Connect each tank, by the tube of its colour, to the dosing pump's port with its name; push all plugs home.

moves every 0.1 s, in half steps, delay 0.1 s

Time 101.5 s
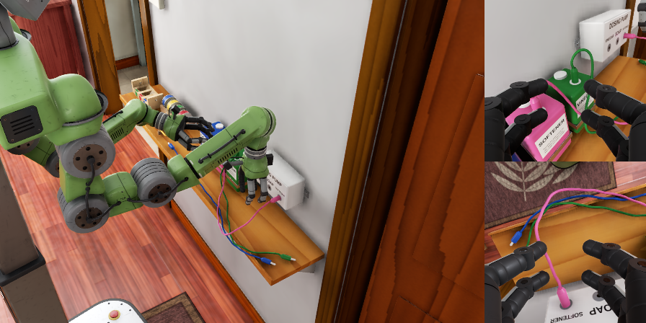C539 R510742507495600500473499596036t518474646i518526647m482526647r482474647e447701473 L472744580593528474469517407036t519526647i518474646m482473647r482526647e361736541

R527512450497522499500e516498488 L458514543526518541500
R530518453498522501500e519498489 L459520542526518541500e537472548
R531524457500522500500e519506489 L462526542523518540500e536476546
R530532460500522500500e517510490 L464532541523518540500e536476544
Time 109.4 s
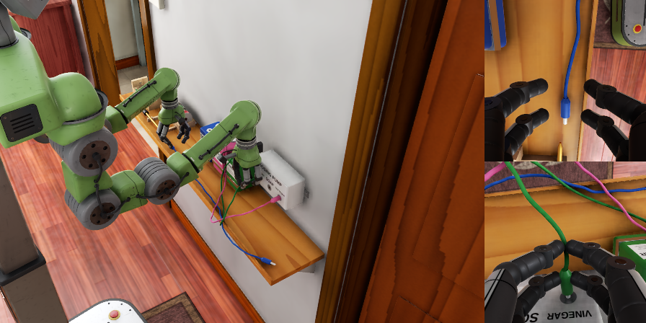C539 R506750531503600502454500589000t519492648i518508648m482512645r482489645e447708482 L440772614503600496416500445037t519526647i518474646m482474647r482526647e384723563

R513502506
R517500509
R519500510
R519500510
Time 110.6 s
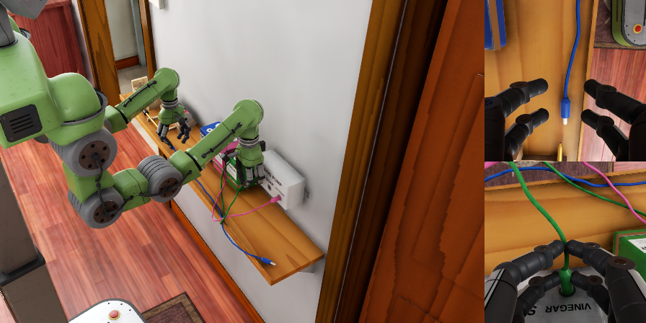C539 R508750532503600502454500589000t519492648i518508648m482511645r482488645e449707483 L440772614503600496416500445037t519526647i518474646m482474647r482526647e384723563

hold
hold
R499502498500500500500t499535475i500452460m500459470
R503502501t499526483i500462473m500468480r500533480
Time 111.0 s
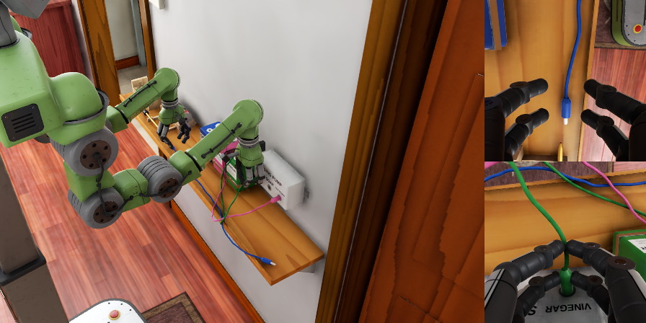C539 R508750532503600502454500589000t519492648i518508648m482511645r482488645e448707483 L440772614503600496416500445037t519526647i518474646m482474647r482526647e384723563

Rt500506494i500488491m500489495r500512495
R501496497t500498499i500501498m500498501r500502501
R493474488t500492499i500510499m500505501r500494501
R487452473500504500500t500485500i500517500m500511501r500488501
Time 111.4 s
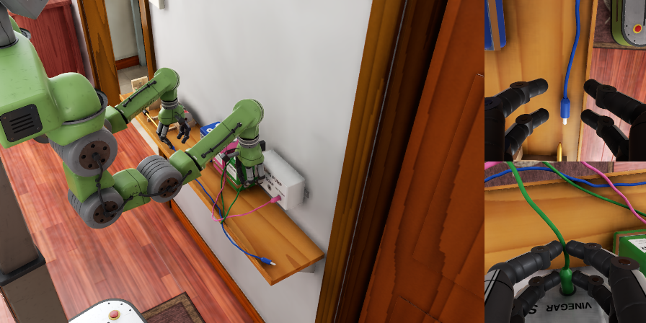C539 R508749532503600502454500589004t519490646i518509646m482514646r482488646e448707483 L440772614503600496416500445037t519526647i518474646m482474647r482526647e383723563

R496462445501518502500t500483500i500518500m500515500r500484500
R513484421500530504500t500490500i500511500m500510500r500490500
R525496410499534505500t500497500i500504500m500504500
R528500412498534504500
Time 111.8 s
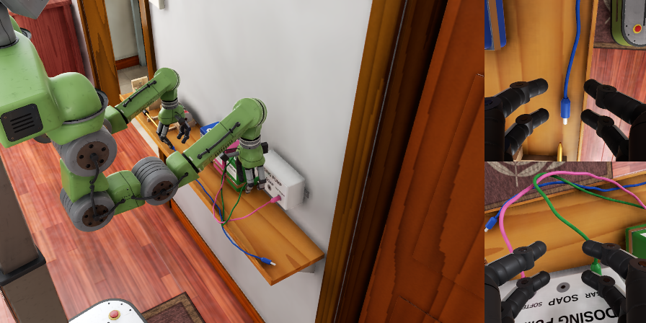C539 R509742519502600502468499595037t519473646i518526646m482526646r482474646e447704478 L440772614503600496416500445037t519526647i518474646m482474647r482526647e383723563

R528504412499534503500
R527504413499534503500
R521514416498538504500
R515530422498540504500
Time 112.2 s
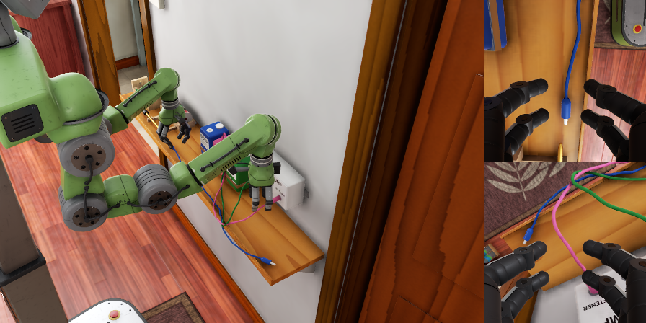C539 R516742500500600502494498600037t519474646i518526646m482526646r482474646e448704471 L440772614503600496416500445037t519526647i518474646m482474647r482526647e384723563

R506552439500538504500e497522479
R497570458500534504500
R490580474499532503500
R486582483498530501500
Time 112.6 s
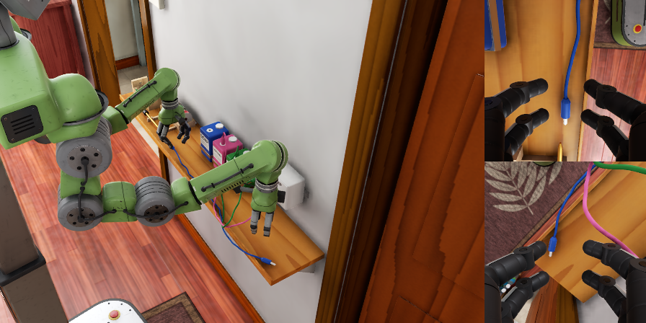C539 R517755488496600502523499597037t519474646i518526646m482526646r482474646e447710466 L440772613503600496416500445037t519526647i518474646m482474647r482526647e384723563

R485584486498528501500
R485578486499526503500
R489548493501518502500
hold
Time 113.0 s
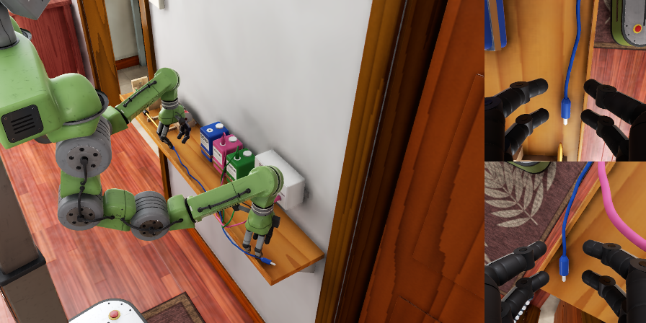C539 R514772485495600502542500591037t519474646i518526646m482526646r482474646e443721464 L440772614503600496416500445037t519526647i518474646m482474647r482526647e384723563

R497502499
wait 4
R497500499
hold
hold
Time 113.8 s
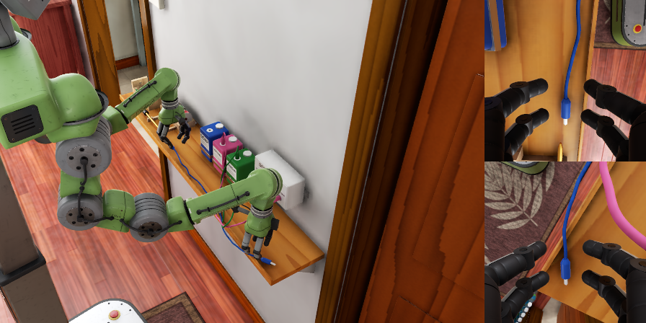C539 R513772485495600503543500590037t519474646i518526646m482526646r482474646e442722464 L440772614503600496416500445037t519526647i518474646m482474647r482526647e384723563

hold
R515514494507500517500t500504500i500496500m500495500r500505500 L497508502t500495500i500505500m500506500r500494500
R530528488516500532500 L494516506
R531532489516500532500t500504500i500496500m500495500 L494520506t500495500m500506500r500494500
R523532492512500525500t500504500i500496500m500496500r500504500 L494520506t500498500m500503499r500497499
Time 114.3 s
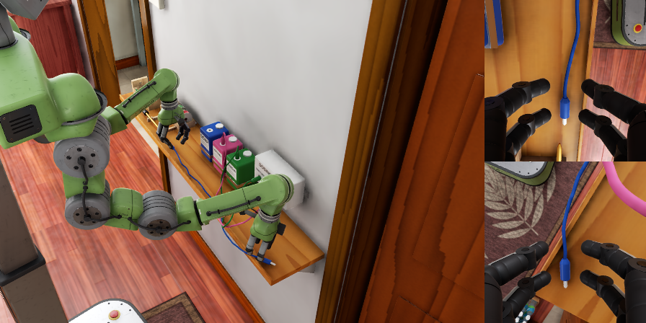C539 R516775484483598508543500590031t519477646i518524646m482523647r482477646e452720464 L439773614503600496416500445030t519523647i518477646m482478647r482522647e383724563

R507528496508500514500t500501500i500498500r500502500 L492520507t500494498i500507498m500508497r500492497
R493524500t500504499i500493498m500492498r500508498 L491518505t500499499i500501499m500502499r500498499
R489514501t500503500i500497500m500496500r500504500 L490510503t500496498i500506498m500507498r500493498
Rt500503501i500497501m500496501r500504501 L494504501t500501501i500499501m500497501r500503501
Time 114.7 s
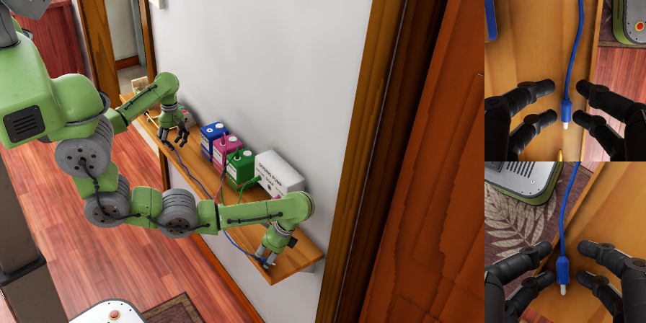C539 R519781483470594514543500590024t519480646i518520646m482518646r482481646e460718463 L439777615503600496416500445020t519518645i518482645m482484645r482516645e383725563

Rt500503501i500498501m500497501r500502501 Lt500499500i500503500m500502500r500498500
Rt500504500i500497500m500496500r500504500 Lt500502502i500498502m500495502r500505502
Rt500505500i500495500m500495500r500505500 Lt500501501r500503501
Rt500505500m500498500r500501500
